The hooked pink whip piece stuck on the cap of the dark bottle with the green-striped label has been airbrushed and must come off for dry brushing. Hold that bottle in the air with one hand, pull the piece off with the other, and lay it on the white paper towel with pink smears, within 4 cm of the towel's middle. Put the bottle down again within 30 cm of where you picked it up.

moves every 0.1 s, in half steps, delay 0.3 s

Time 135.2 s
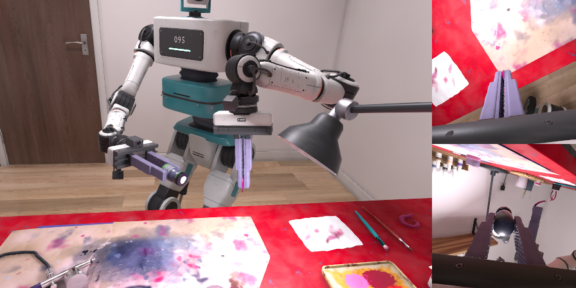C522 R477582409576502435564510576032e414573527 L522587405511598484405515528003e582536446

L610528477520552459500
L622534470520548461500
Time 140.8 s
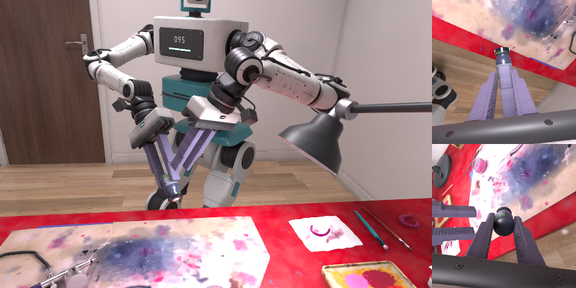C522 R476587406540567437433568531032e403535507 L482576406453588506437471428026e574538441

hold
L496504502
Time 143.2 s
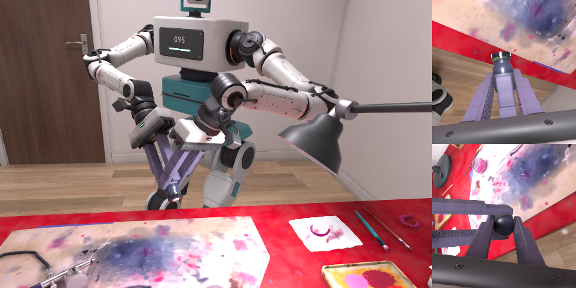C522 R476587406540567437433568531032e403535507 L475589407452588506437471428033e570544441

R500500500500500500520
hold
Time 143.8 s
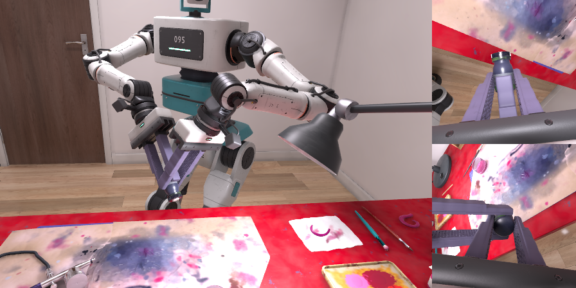C522 R476588406540567437433568531036e403535507 L475589407452588506437471428033e570545441

R497496503
R494488511
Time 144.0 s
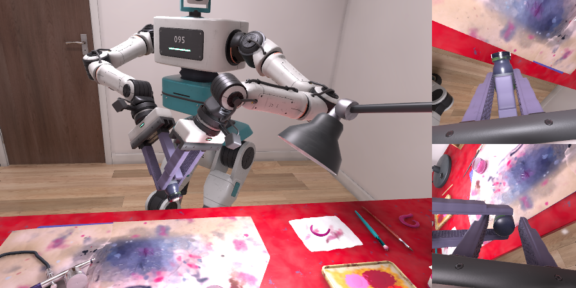C522 R476587406540567437433568531052e403535507 L475589407452588506437471428033e570545441

R482476525
R472464540
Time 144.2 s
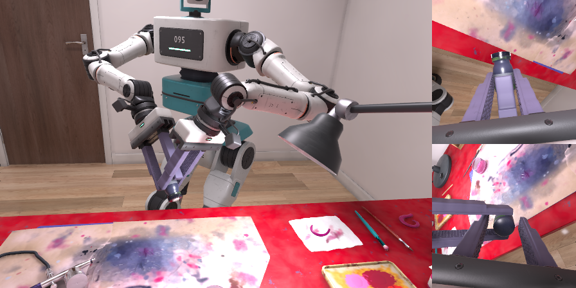C522 R476587406540567438433568531052e403535507 L475589407452588506437471428033e570545441

R461460551 L494496496499502498500
R454462556 L486492487495504498500
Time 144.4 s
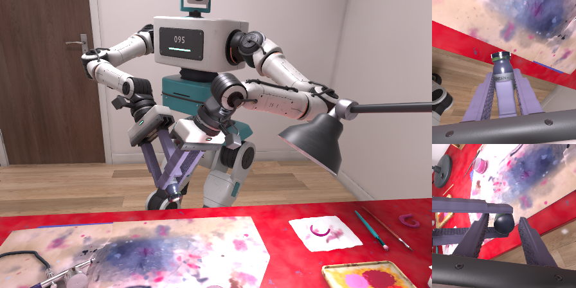C522 R475586408540567437433568531052e401535507 L475589407452587506437471428033e570545441

R450468560 L475490476484514494500
R446474562 L465488465470526485500
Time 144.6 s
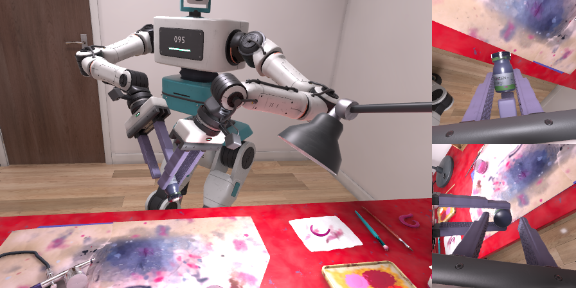C522 R471581413540567437434568530052e396533510 L475588407452588506437471428033e570545441

R444482558 L463492459461536480500
R444490557 L466500460459542476500
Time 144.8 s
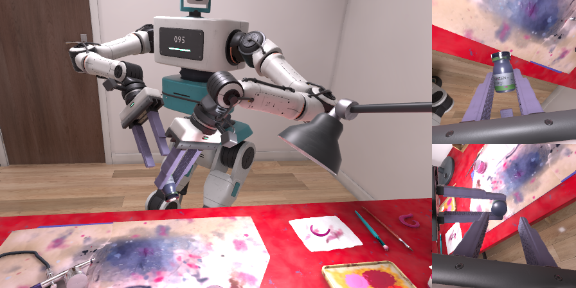C522 R466577419540567437433568530052e389531514 L473588405453588505435469431033e568545440

R453496548 L472512464460544473500
R468498533 L475522467461544471500
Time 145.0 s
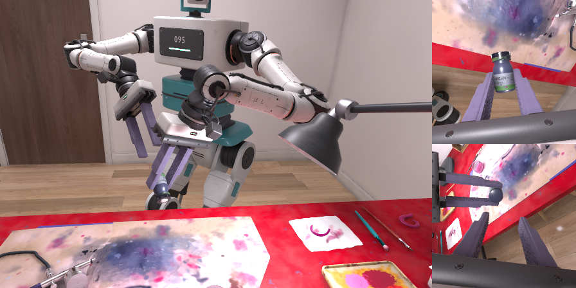C522 R460574426540567437434568530052e381529520 L469586400460591498425466443033e561546437

R484500518 L481532471465544469500
L485540476469542468500
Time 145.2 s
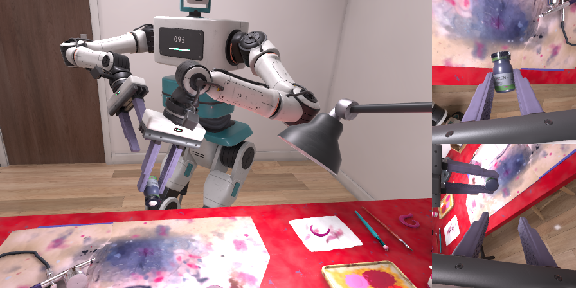C522 R454573432540567437434568530052e375529526 L465587396468594490414467462033e554545434

R498502501 L490544482471540469500
L495548487476536469500
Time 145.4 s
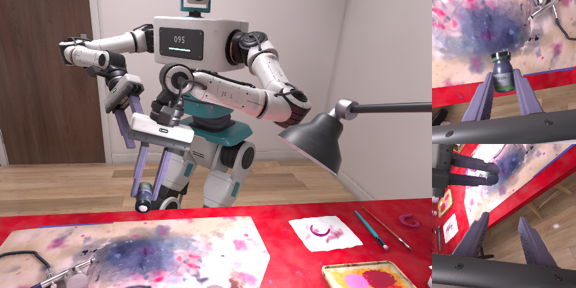C522 R451573435540567437434568530052e372528531 L463590393477596482405474482033e547545432

R500500500 L498550490484526477500
L498546494493512490500
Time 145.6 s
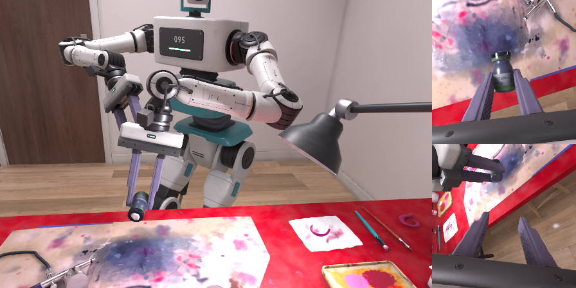C522 R450573435540567437434568530052e371528532 L461595390485595474401485501033e542545431

L499538498497504499500e499508503
L500526500e503502501
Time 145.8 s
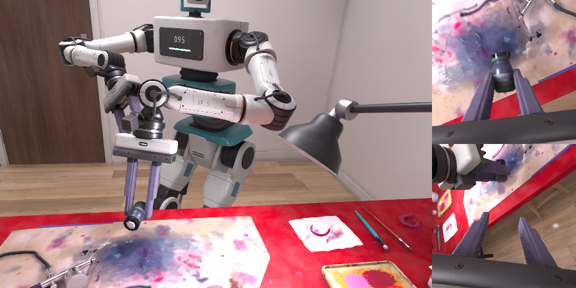C522 R450573435540567437433568530052e371528532 L461600389493594467401497514033e538546431

L500512500500500500500
hold
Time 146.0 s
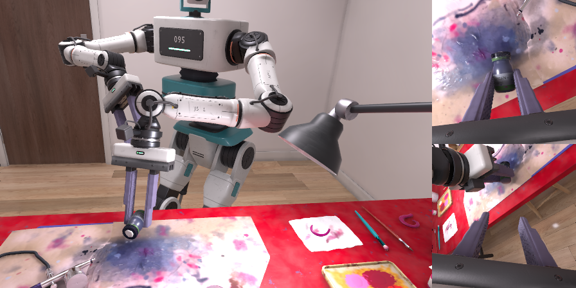C522 R450573435540567437433568531052e371528532 L461605388494594466402500517033e537547431

hold
L500500500
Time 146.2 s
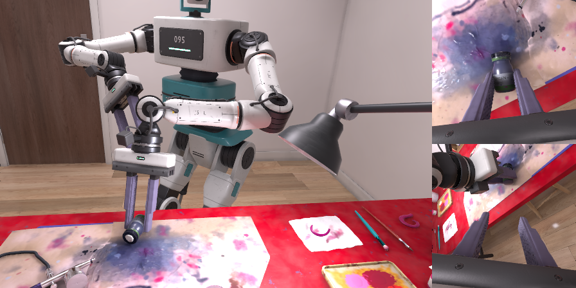C522 R450573435540567437433568531052e371528532 L461607388494594466402500518033e537547431

hold
L500500500500500500525
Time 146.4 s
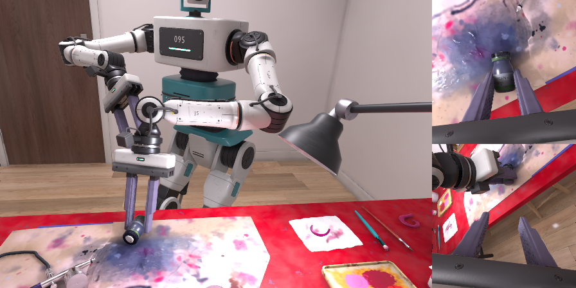C522 R450573435540567437433568531052e372528532 L461608388494594466402500518033e537547432

hold
hold
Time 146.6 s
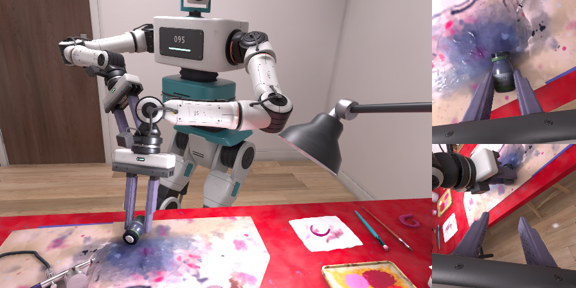C522 R450573435540567437433568531052e372528532 L460608388494594466402500518033e537547432

hold
hold
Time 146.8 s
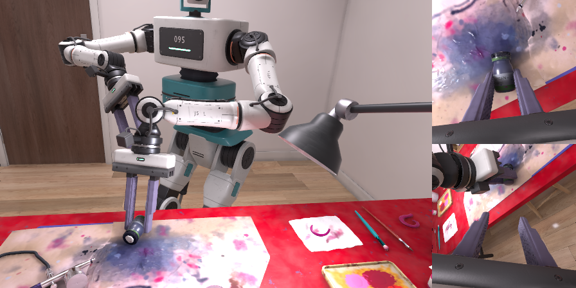C522 R450573435540567437433568531052e372528532 L460608388494594466402500518033e537547432

hold
L501494502
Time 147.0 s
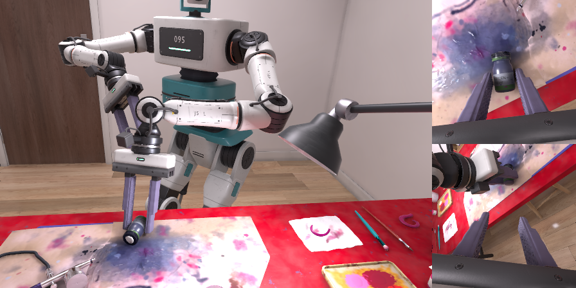C522 R450573435540567437433568531052e372528532 L461608388494594466402500518052e537547432

L502486504
L501470508
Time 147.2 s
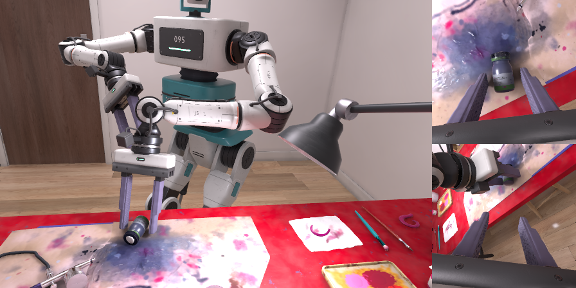C522 R450573435540567437433568531052e372528532 L461608388494594466402500518058e537547432

L501450513
L503436516
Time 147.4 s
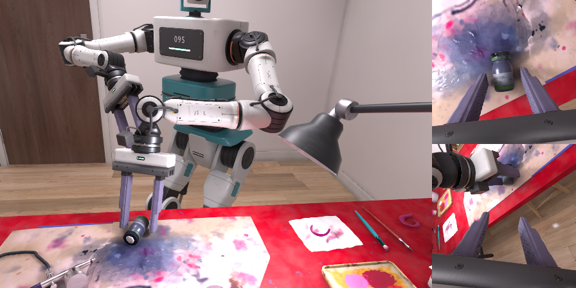C522 R450573435540567437433568531052e372528532 L461607389494594466402500518058e537547432

L506428519
L504434516
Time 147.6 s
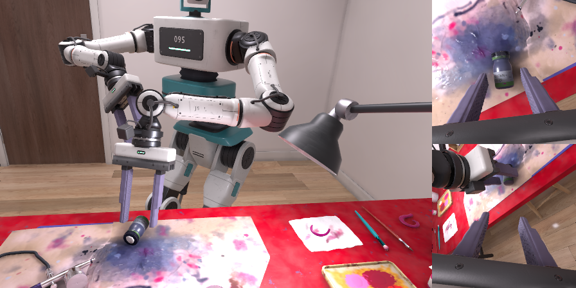C522 R450573435540567437433568531052e372528532 L461603390494594466402500518058e537546431

L503454512
L501476506
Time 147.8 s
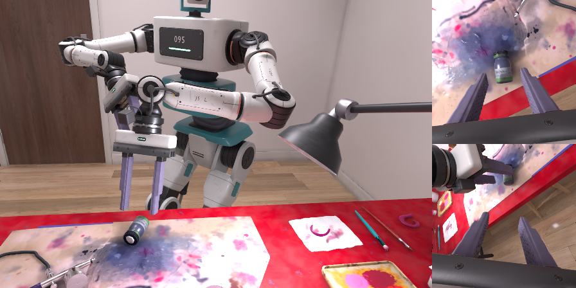C522 R450573435540567437433568531052e372528532 L461595392494594466402500518058e538544430

L499492503
hold
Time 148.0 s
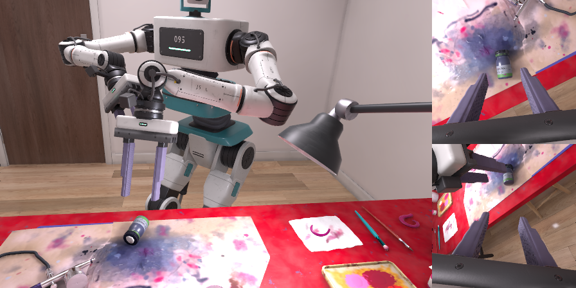C522 R450573435540567437433568531052e372528532 L462588393494594465402500518058e538542429

hold
hold
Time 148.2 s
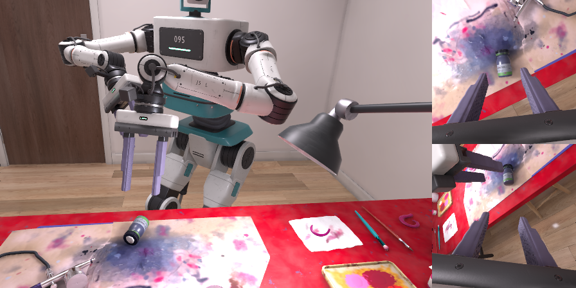C522 R450573435540567437433568531052e372528532 L462586394494594466402500518058e538541429

hold
hold
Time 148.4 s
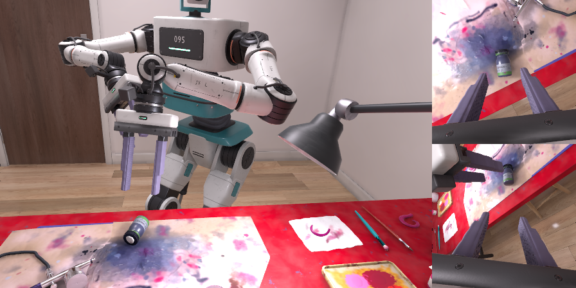C522 R450573435540567437433568531052e372528532 L461586394494594466402500518058e538541429

hold
hold
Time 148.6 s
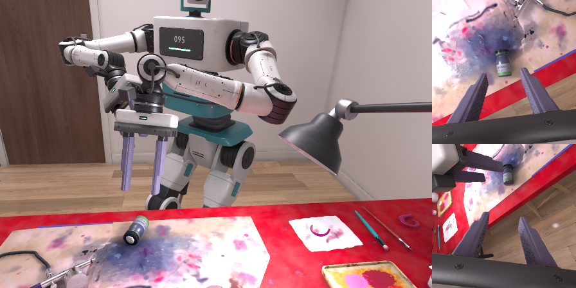C522 R450573435540567437433568531052e372528532 L461586394494594466402500518058e538541429

hold
hold
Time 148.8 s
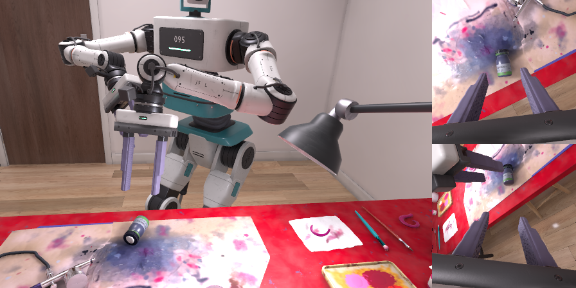C522 R450573435540567437433568531052e372528532 L461586394494594466402500518058e538541429

hold
hold
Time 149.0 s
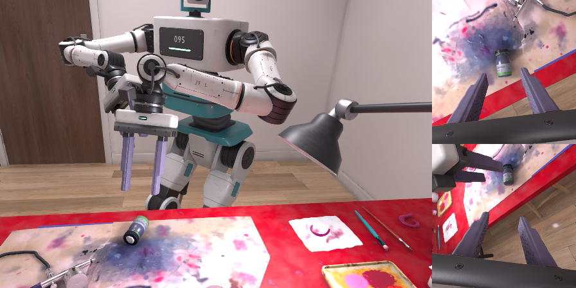C522 R450573435540567437433568531052e372528532 L461586394494594466402500518058e538541429

hold
hold
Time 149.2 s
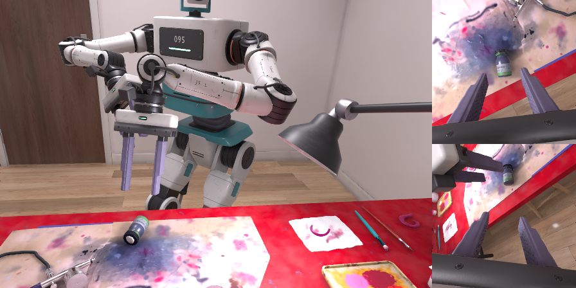C522 R450573435540567437433568531052e372528532 L461586394494594466402500518058e538541429

hold
hold
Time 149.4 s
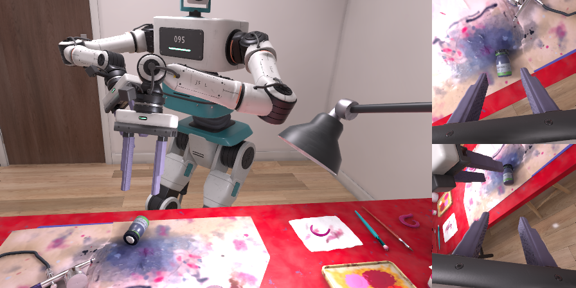C522 R450573435540567437433568531052e372528532 L461586394494594466402500518058e538541429

hold
hold
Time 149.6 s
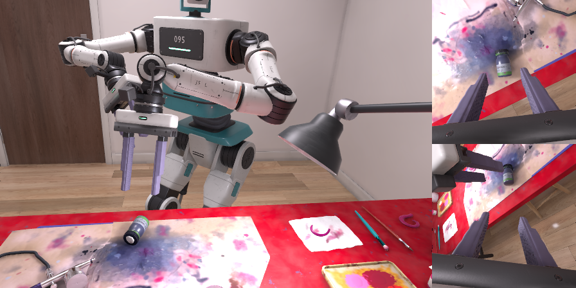C522 R450573435540567437433568531052e372528532 L461586394494594466402500518058e538541429

done
